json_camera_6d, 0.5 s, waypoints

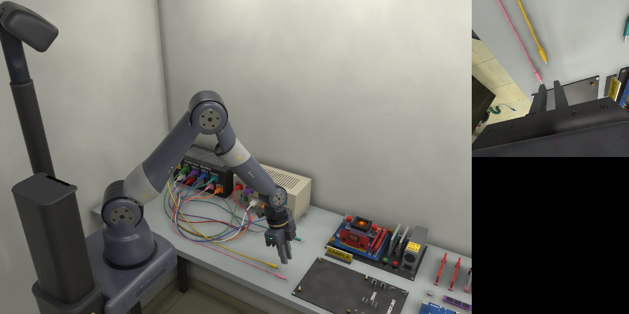R 159 319 1417, 22 92 33, 57 -40 72, 17. Base. Camera 1825, -1 -88 -48
{"arm": {"position": [0.159, 0.319, 1.417], "rotation": [-0.794, -0.030, 0.607, 0.566, -0.400, 0.721], "gripper": 0.017}, "base": [0.000, 0.000, 0.000]}

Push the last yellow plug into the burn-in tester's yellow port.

{"arm": {"position": [0.122, 0.306, 1.442], "rotation": [-0.839, 0.007, 0.544, 0.490, -0.422, 0.763], "gripper": 0.017}, "base": [0.000, 0.000, 0.000]}
